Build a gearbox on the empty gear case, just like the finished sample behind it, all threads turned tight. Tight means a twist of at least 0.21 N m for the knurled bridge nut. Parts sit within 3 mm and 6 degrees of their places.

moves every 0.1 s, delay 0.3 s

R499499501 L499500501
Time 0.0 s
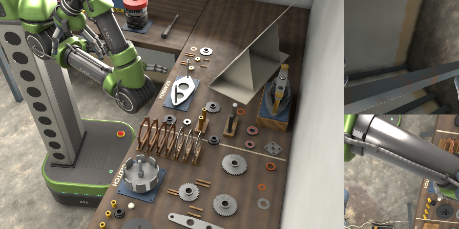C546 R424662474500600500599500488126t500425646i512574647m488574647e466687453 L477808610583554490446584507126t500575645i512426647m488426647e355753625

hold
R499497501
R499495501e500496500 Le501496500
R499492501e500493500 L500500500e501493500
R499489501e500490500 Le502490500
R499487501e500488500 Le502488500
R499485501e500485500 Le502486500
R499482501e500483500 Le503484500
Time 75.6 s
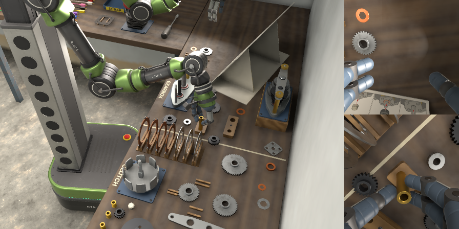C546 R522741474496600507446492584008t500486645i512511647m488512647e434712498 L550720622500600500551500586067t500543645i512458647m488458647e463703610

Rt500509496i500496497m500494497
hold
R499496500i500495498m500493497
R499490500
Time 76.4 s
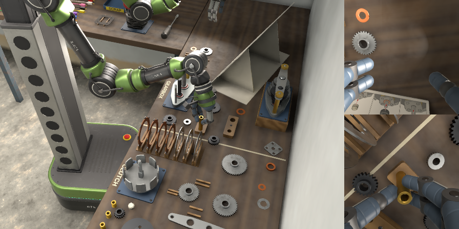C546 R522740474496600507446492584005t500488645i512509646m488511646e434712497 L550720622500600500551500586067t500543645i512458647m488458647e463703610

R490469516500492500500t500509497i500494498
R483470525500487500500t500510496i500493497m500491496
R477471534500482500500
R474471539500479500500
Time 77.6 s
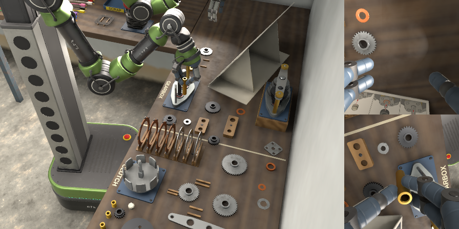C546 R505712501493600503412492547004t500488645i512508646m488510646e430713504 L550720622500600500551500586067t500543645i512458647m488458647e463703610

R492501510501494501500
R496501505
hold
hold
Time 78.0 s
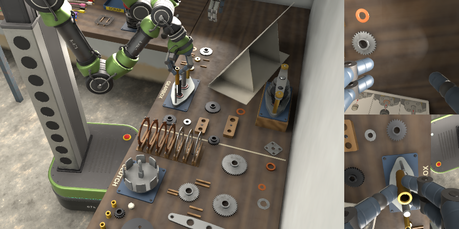C546 R501710508492600502406492532004t500488645i512508646m488510646e427714505 L550720622500600500551500586067t500543645i512458647m488458647e463703610

hold
R499502500499499499500
R498505500498499499500
R498507500
R498507500
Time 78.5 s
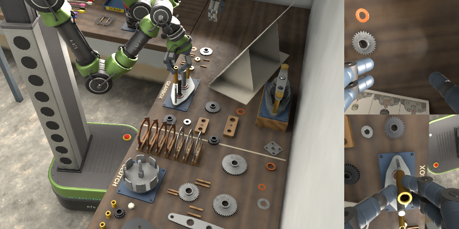C546 R500710509491600503405491530004t500488645i512508646m488510646e427714506 L550720622500600500551500586067t500543645i512458647m488458647e463703610

R499506500
R499507500
R499511500
R499516499
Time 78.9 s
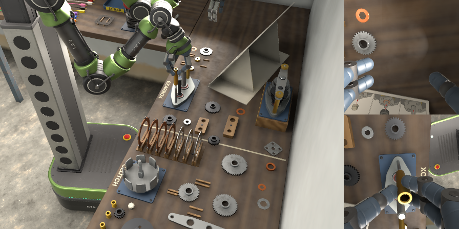C546 R500713509492600501405492529004t500488645i512508646m488510646e425714506 L550720622500600500551500586067t500543645i512458647m488458647e463703610

R499520499
R499521499
R499521500
R499522500
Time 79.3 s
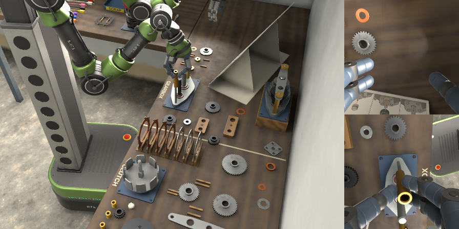C546 R500717509492600501405492529004t500488645i512508646m488510646e421715505 L550720622500600500551500586067t500543645i512458647m488458647e463703610

R499522500
R499522500
R499521500
R499521500
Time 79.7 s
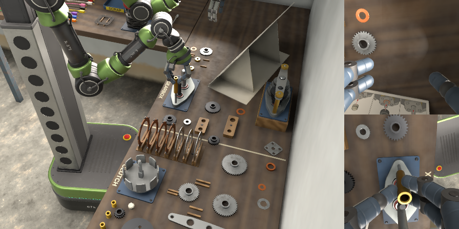C546 R500725509492600501405492529004t500488645i512508646m488510646e416716504 L550720622500600500551500586067t500543645i512458647m488458647e463703610

R499521500
R499521500
R499516500
R499510500
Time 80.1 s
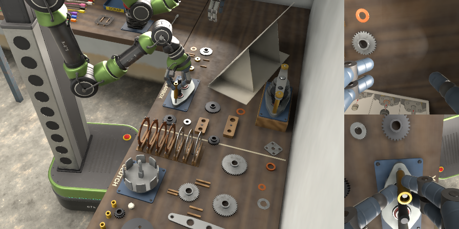C546 R500732509492600501405492529004t500488645i512508646m488510646e412717504 L550720622500600500551500586067t500543645i512458647m488458647e463703610

hold
hold
hold
Rt500505498i500497499m500495498
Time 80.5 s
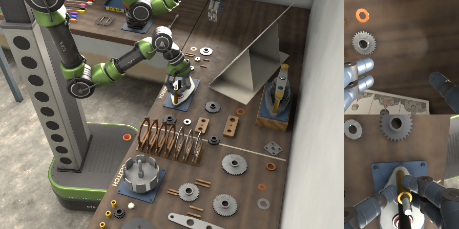C546 R500738509492600501405492529004t500488645i512508646m488510646e410717503 L550720622500600500551500586067t500543645i512458647m488458647e463703610

Rt500501500i500499500m500499500
Rt500498500i500502500m500501500
R499498500t500497500i500503500m500503500
R499494500t500496500i500504500m500504500
R499487500t500492500i500511500m500509500
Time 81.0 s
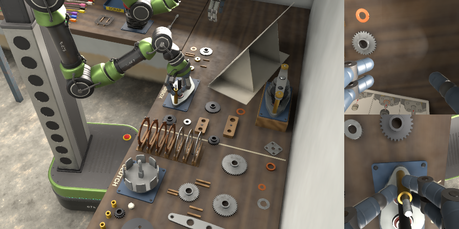C546 R500737509492600501405492529006t500487645i512509646m488511647e410717503 L550720622500600500551500586067t500543645i512458647m488458647e463703610

R499476500t500489501i500517500m500513500
R499467500i500513500
R498464499t500494500i500507500m500506500
R497466496500501500500
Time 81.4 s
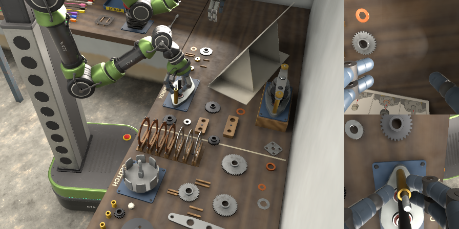C546 R500735509492600501405492529019t500481645i512516646m488518647e410717503 L550720622500600500551500586067t500543645i512458647m488458647e464703610

R494473487500505500500
R491479478500510500500
R486485467500515500500
R483489459500519500500
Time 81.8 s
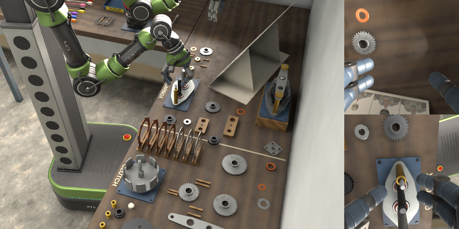C546 R499723508493600501405493530036t500473645i512526646m488526647e417716504 L550720622500600500551500586067t500543645i512458647m488458647e463703610

R480493454500522500500
R480495452499523500500
R480496452499524500500
R480497452499524500500
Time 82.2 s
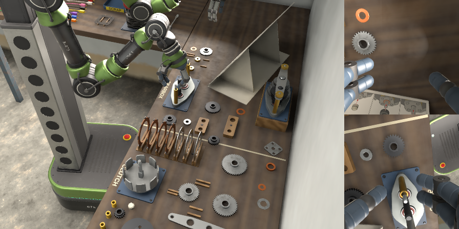C546 R495719498493600503411493546036t500473645i512526646m488526647e417716503 L550720622500600500551500586067t500543645i512458647m488458647e463703610

R480498453499524499500
R480499453499524499500
R480500454499524500500
R480501454499524500500
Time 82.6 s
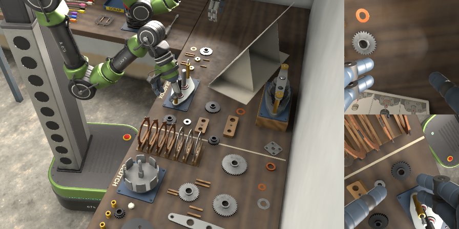C546 R488718480495600504430493571036t500473645i512526646m488526647e413717500 L550720622500600500551500586067t500543645i512458647m488458647e463703610

R481501454499523500500
R481502453499523500500
R481502453499524500500
R480503453499524500500
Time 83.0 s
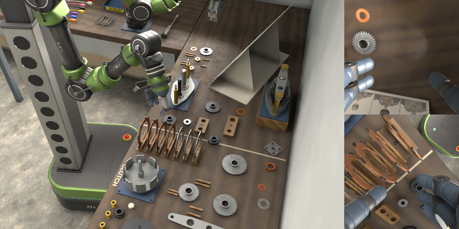C546 R482718466496600505450494586036t500473645i512526646m488526647e412717499 L550720622500600500551500586067t500543645i512458647m488458647e463703610

R479504452498524500500
R479505452498524500500
R479505451498524500500
R479506449499524500500
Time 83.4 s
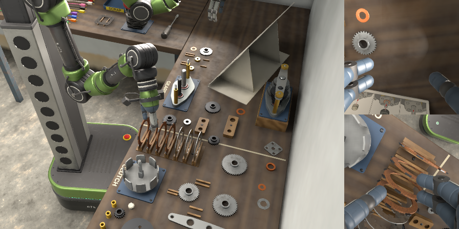C546 R476719450498600506475494597036t500473645i512526646m488526647e413716497 L550720622500600500551500586067t500543645i512458647m488458647e464703610

R478508448499523500500
R478509447499523500500
R477511445498524500500
R476513444498524500500
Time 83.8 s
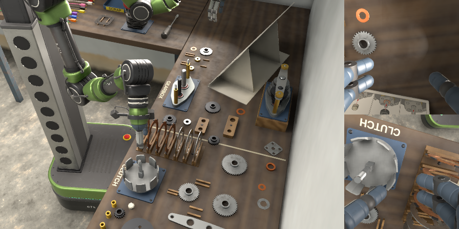C546 R468721431500600505507495600036t500473645i512526646m488526647e416716491 L550720622500600500551500586067t500543645i512458647m488458647e463703610

R475516442498524500500
R476519442499523500500
R476524443499522500500
R478527447499520500500
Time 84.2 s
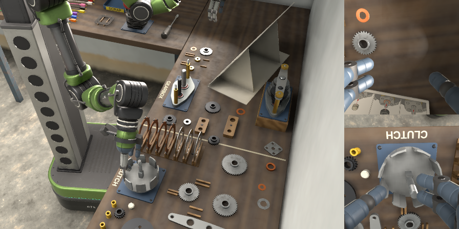C546 R460726412501600504534496594036t500473645i512526646m488526647e418714483 L550720622500600500551500586067t500543645i512458647m488458647e463703610

R481530457498516501500
R486531468498511501500
R491527481499507500500
R495521491
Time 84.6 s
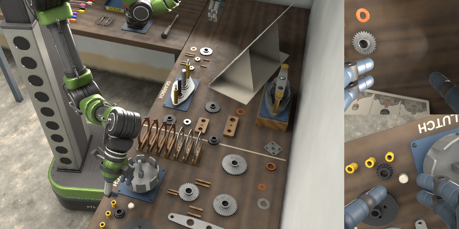C546 R452735394502600503555496583036t500473645i512526646m488526647e419711474 L550720622500600500551500586067t500543645i512458647m488458647e463703610

R498512497
R499506500
R499501501499500500500
hold
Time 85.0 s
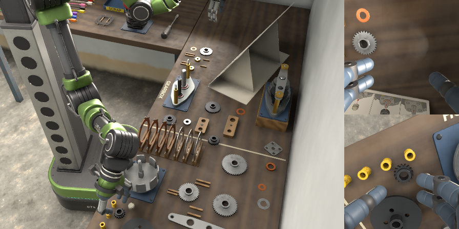C546 R450742388502600503560497580036t500473645i512526646m488526647e419711473 L550720622500600500551500586067t500543645i512458647m488458647e463703610

hold
hold
hold
hold
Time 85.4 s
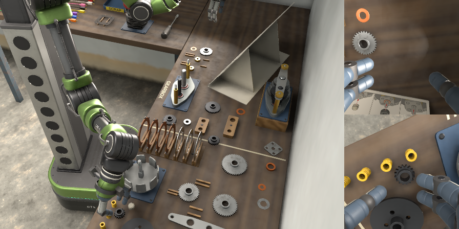C546 R450744388502600502560497580036t500473645i512526646m488526647e419711473 L550720622500600500551500586067t500543645i512458647m488458647e463703610

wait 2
R500504502
R500510503
R501519504
R501524505
R501524504
R500519503
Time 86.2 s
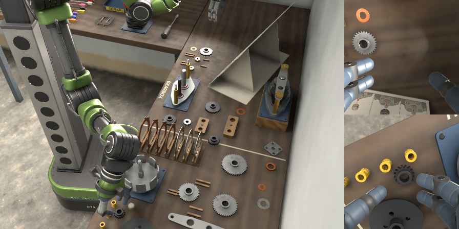C546 R450746389502600502560497580036t500473645i512526646m488526647e418712474 L550720622500600500551500586067t500543645i512458647m488458647e463703610

R499511501
R499505501
Rm500501500
hold
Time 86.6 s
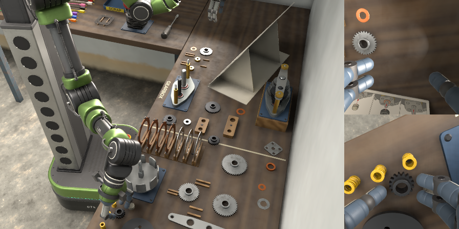C546 R451753390502600502560497580036t500473645i512526646m488526647e417712476 L550720622500600500551500586067t500543645i512458647m488458647e464703610

hold
R499501500t500504500i500495500m500496500
R499501500500499501500
R499501500t500504500
Rt500504500i500495500m500496500
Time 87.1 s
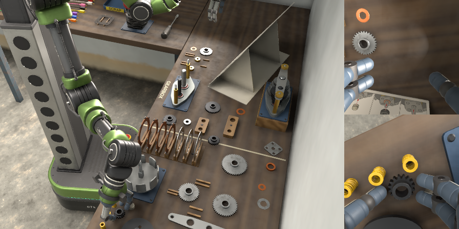C546 R451754390502600502560497580034t500474645i512525646m488524646e417712476 L550720622500600500551500586067t500543645i512458647m488458647e463703610

R499499500500500500500t500504500i500495500m500496500
Rt500504500i500495500
Rt500501500i500495500m500496500
Rt500499500i500495500m500501500
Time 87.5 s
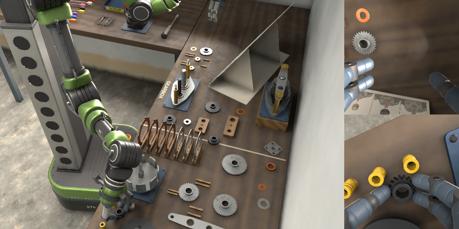C546 R451755390501600502560498580024t500478645i512520646m488520646e417712476 L550720622500600500551500586067t500543645i512458647m488458647e464703610

Rt500502500i500499500m500499500
R499499501t500506498i500498499m500497499
R499494501t500507498
R500487501i500497498m500496499
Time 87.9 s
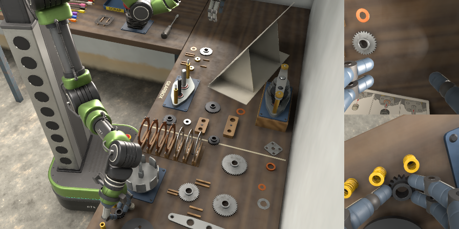C546 R451755390501600502560498580021t500479645i512516647m488518646e418712476 L550720622500600500551500586067t500543645i512458647m488458647e463703610

R500476502i500496499m500496499
R501466504500499500500t500505499m500495499
R504457512500497500500i500495499
R508452522500495500500t500506498i500494498m500494498
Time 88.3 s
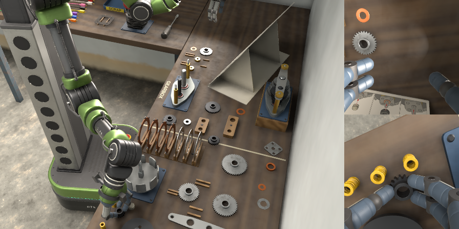C546 R451751390501600502560498580017t500482645i512516646m488517646e418712476 L550720622500600500551500586067t500543645i512458647m488458647e464703610

R512453535499491499500t500507498
R516457546499488499500t500508497i500493497m500493497
R519464554499485498500
R521470558499484498500
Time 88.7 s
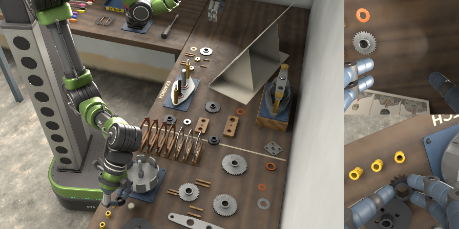C546 R453738394501600502557498582016t500483645i512515647m488517646e419712476 L550720622500600500551500586067t500543645i512458647m488458647e463703610

R522475561498482498500
R522479562498481498500
R522482563499479498500
R522485563499479498500
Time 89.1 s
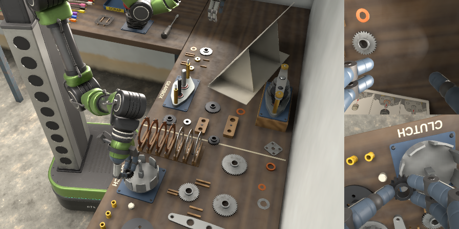C546 R461725414503600500540499592016t500483644i512515646m488517646e417715485 L550720622500600500551500586067t500543645i512458647m488458647e463703610

R522488563499478498500
R523490563500477498500
R523492561500476499500
R522493560501476499500
